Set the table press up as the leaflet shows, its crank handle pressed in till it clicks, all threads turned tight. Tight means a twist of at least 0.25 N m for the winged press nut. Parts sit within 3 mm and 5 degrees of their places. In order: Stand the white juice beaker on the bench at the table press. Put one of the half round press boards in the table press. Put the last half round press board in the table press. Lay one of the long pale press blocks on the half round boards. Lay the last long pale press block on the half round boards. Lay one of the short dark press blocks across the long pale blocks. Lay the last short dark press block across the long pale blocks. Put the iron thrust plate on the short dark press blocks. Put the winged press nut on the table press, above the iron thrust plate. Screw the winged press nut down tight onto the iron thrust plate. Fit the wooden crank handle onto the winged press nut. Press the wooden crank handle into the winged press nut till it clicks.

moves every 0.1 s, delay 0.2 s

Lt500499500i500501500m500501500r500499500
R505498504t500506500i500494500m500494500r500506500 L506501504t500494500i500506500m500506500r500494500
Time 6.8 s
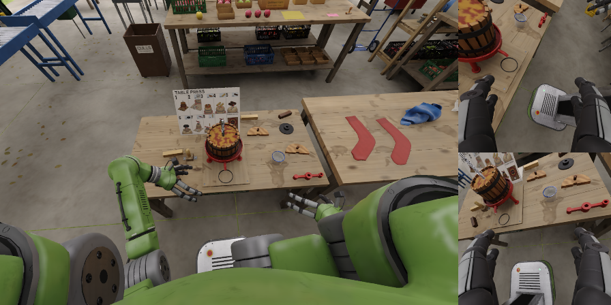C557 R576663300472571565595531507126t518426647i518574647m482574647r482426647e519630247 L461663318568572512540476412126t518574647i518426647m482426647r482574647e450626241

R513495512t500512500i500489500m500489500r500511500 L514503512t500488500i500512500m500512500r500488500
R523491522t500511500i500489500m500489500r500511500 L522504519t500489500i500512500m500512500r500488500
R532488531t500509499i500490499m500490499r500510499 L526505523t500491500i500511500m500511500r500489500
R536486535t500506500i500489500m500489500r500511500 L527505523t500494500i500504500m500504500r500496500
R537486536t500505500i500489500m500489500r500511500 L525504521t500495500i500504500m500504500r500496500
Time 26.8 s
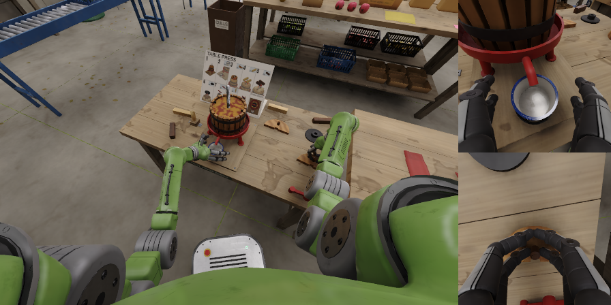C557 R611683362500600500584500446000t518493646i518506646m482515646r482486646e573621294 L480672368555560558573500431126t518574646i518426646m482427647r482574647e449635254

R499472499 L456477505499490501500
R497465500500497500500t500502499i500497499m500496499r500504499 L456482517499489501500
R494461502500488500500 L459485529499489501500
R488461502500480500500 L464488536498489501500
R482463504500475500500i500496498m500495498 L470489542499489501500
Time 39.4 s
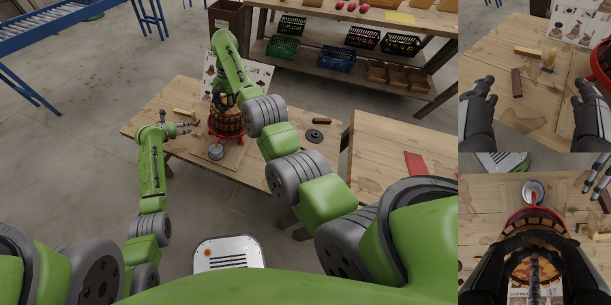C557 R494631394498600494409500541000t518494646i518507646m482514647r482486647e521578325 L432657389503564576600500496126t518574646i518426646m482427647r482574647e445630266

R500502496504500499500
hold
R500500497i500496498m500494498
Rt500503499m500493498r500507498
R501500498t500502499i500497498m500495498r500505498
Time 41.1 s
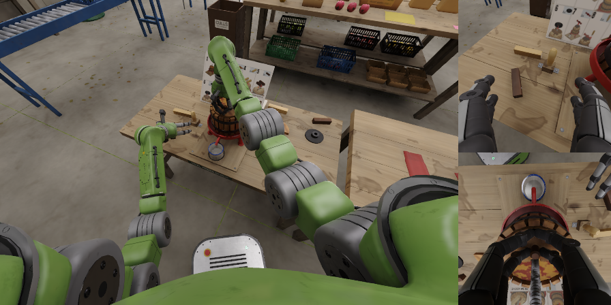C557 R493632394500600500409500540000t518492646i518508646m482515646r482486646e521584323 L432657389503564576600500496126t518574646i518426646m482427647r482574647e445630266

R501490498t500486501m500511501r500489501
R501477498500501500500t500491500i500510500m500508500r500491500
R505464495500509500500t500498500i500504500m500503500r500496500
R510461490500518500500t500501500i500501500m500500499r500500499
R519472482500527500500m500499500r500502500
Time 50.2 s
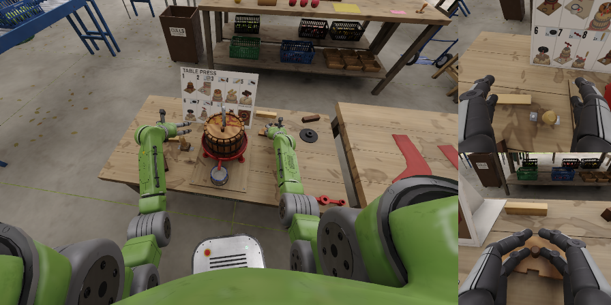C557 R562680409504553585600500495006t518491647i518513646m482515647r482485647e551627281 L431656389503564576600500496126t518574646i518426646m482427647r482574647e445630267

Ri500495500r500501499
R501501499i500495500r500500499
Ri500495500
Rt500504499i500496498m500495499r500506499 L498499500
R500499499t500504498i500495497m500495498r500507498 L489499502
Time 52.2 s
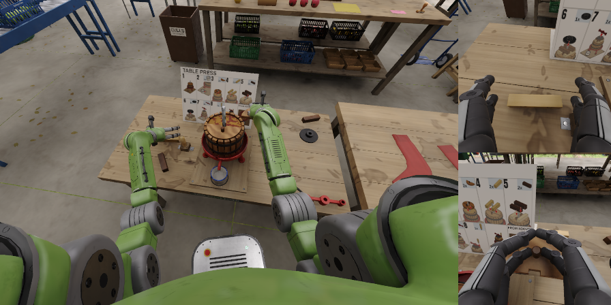C557 R530637407502553585600500498000t518496646i518509646m482517647r482489647e543617279 L413670393503564576600500496126t518574646i518426646m482427647r482574647e438629273

R462460491500498500500
R464460487
R465461481
R467462476500499500500
R467466471e489495497 Le500499501
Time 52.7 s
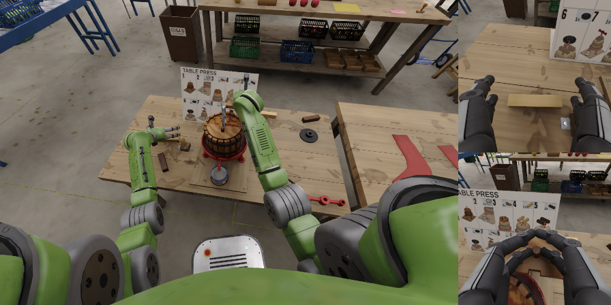C557 R511617401500553585600499500000t518495646i518508646m482517647r482489647e537610280 L413670393503564576600500496126t518574646i518426646m482427647r482574647e438629273

R469473469500498500500e490498493
R474498471e495505488
R481522476e500512485 Le500499501
R489535485 L501499500
R496532493
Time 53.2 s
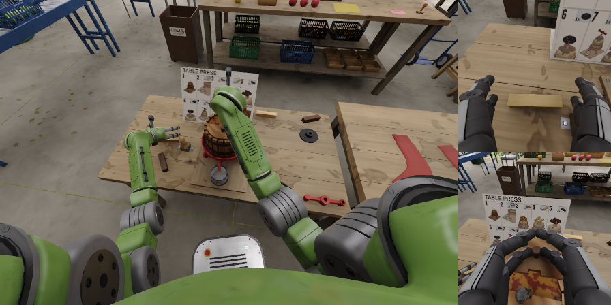C557 R497611388499553585600499502000t518495646i518508646m482517647r482489647e534611275 L413669393503564576600500496126t518574646i518426646m482427647r482574647e438629273

R501524497
R501515498
hold
hold
R501499499
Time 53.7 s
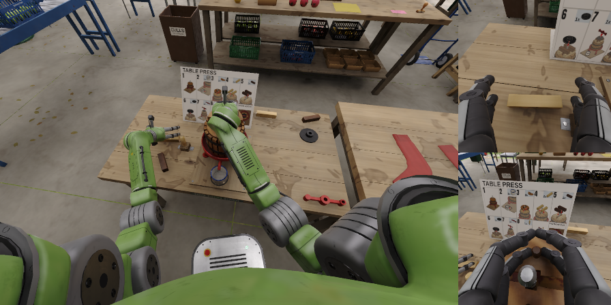C557 R495622386499553585600499502000t518495646i518508646m482517647r482489647e535615271 L413669394503564576600500496126t518574646i518426646m482427647r482574647e438629273

hold
hold
hold
hold
R502499499 L501498499
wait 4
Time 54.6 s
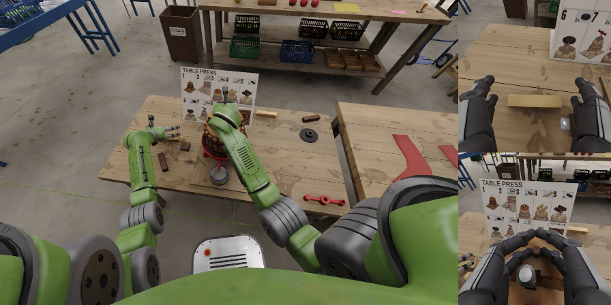C557 R496622386499553585600499502000t518495646i518508646m482517647r482489647e536615271 L414669394503564576600500496126t518574646i518426646m482427647r482574647e438629273

R499499498 L502506500
R497499498501499500500 L502512501
R498502496504499500500i500497499 L502517501
R499506495508499499500 L501517502
R500508494509500499500 L501518501
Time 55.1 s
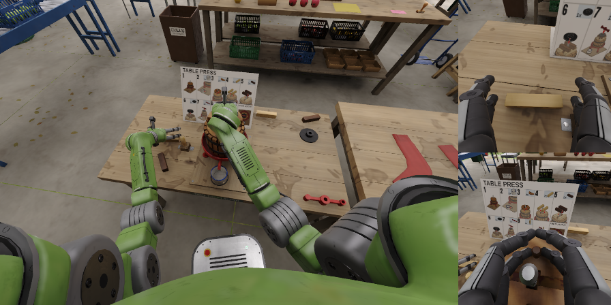C557 R495622386498551586600499503000t518495646i518508646m482516647r482489647e536616270 L414673394503564576600500496126t518574646i518426646m482427647r482574647e438629274

R500506495507500499500 L500515502
R501505496 L501513501
R500504497 L501510500
R500503497501500500500 L501507500
R500501496 L501505500
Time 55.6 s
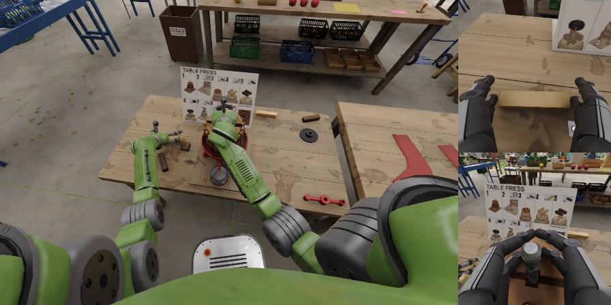C557 R495625384498543590600498503000t518495646i518508646m482516647r482489647e538620266 L414681395503564576600500496126t518574646i518426646m482427647r482574647e438630275

R501501496499500500500
R501501498497500501500
R501503501495500501500 L500499499
R501504503493500501500 Lr500499500
R501503503493500501500
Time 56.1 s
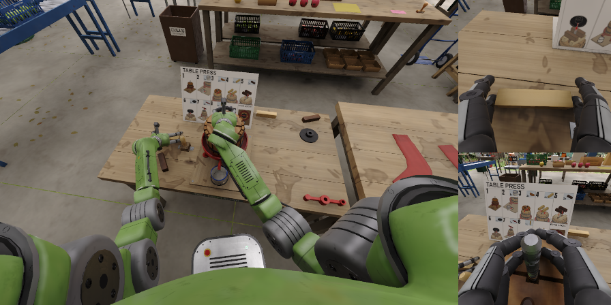C557 R494627383498545589600499503000t518495646i518508646m482516647r482489647e538619266 L414683396503564576600500496126t518574646i518426646m482426646r482575647e438630276

R501503502494500501500
hold
R501500500 L501499499
hold
R501500499
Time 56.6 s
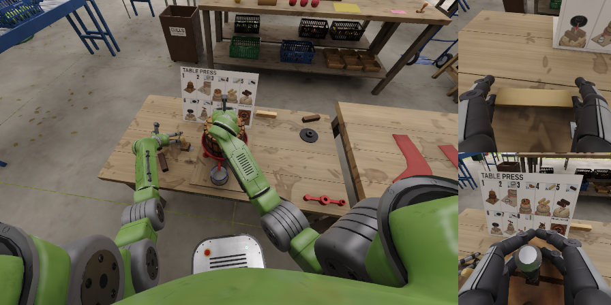C557 R495629385498552585600500503000t518495646i518508646m482516647r482489647e537618269 L414683395503564576600500496126t518574646i518426646m482426646r482574647e438630276

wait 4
R501501499
hold
hold
R501501499499500500500t500500499i500499499m500496499r500504499 L500499500500501500500t500494500i500506500m500506500r500495500
R501502499t500491500i500507500m500501499r500497499 L499500501500502500500t500489500i500511500m500511500r500489500
Rt500482501i500515501m500507500r500489500 Lt500497501i500505502m500505502r500495502
R500500499t500480501i500517501m500508500r500487500 Lt500499502i500504503m500505503r500495503
R500490499t500487501m500509501r500486501
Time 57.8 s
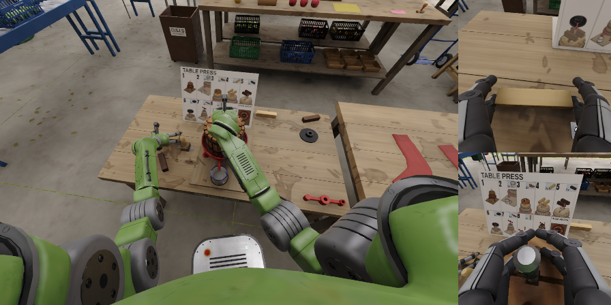C557 R495629385497553585600500503005t518490646i518511646m482517646r482488646e537618269 L414683396505564576600500494116t518566647i518434647m482431646r482569646e437630277

R501476499t500495500m500508501r500488501 Lt500495501i500507501m500510502r500490502
R502461500i500502500m500503500r500495500 Lt500495500i500506500
R504454502r500500501
R513457508t500501500i500499500m500499500r500502500 L501498499
R523466516m500499500r500502500 L501495499
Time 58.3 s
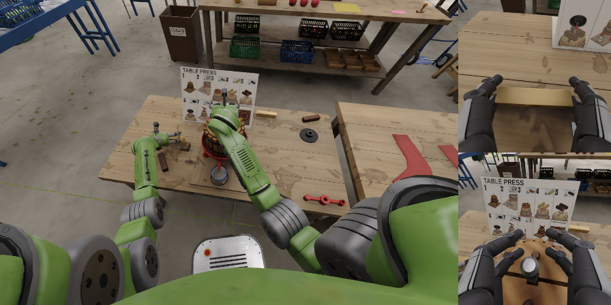C557 R495618385497553585600500503036t518474647i518526647m482526647r482473646e535613272 L414683396505564576600500494107t518563649i518440649m482431647r482568647e437630276

R533481523 L501489500
R538493527 L501482500
R539507526 L501472500501501501500
R536518524 L502464499501504501500
R529531519 L507455497500513500500
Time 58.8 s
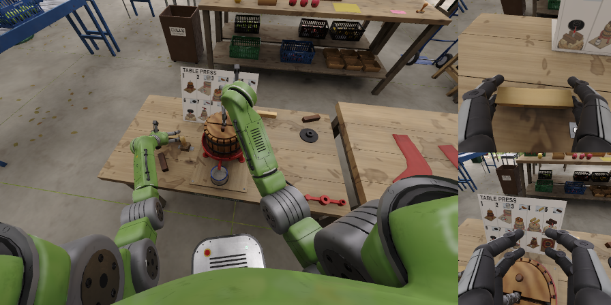C557 R509607395497553585600500503034t518475647i518525647m482525647r482474647e537609279 L414678396505564576600500494106t518563648i518441649m482431647r482569647e437629275

R521538514 L513450495500521500500
R514538508 L520449494500526500500
R509530505 L527453492500528500500
R505517502e501504499 L532457491500528499500e491485517
Re501501499 L536459489500528499500
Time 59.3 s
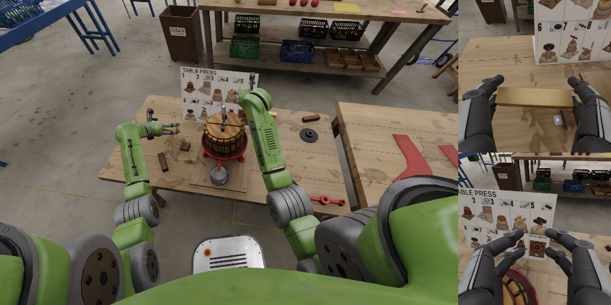C557 R520623404497553585600500503034t518475647i518525647m482525647r482474647e541615280 L421656394526564572594501465106t518563648i518441649m482431647r482569647e434623278

L539461489499528500500
L540461489499529500500
L541463489500529499500
L543466489500528499500
L546471488500528500500
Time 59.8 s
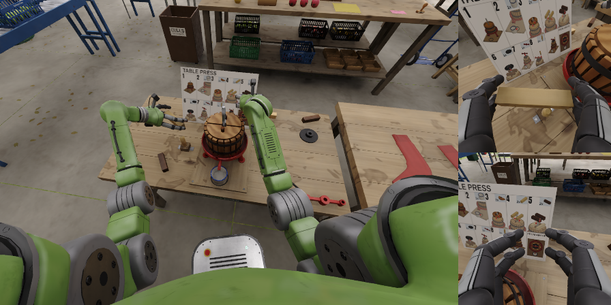C557 R521627404497553585600500503034t518475647i518525647m482525647r482474647e541615279 L440637388556564552567501426106t518563648i518441649m482431647r482569647e432613287

L548474487500528500500
L551479487499528500500
L553483487499528499500e514477524
L554486486500528499500e517479525
L552490486500527500500e520480525
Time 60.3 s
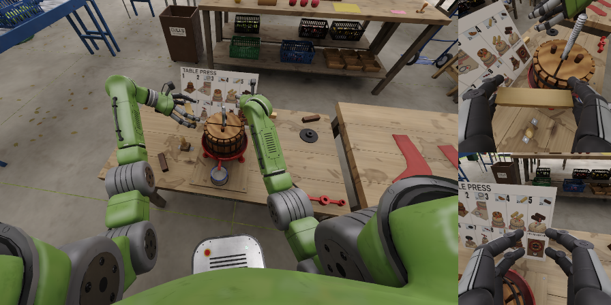C557 R521627404498553585600500503034t518475647i518525647m482525647r482474647e541615279 L464624382574565520525501403106t518563648i518441649m482431647r482569647e437601298

L544493488500523500500e519480522
L534498490500517500500
L520503493500510500500
L508506496
L501504498
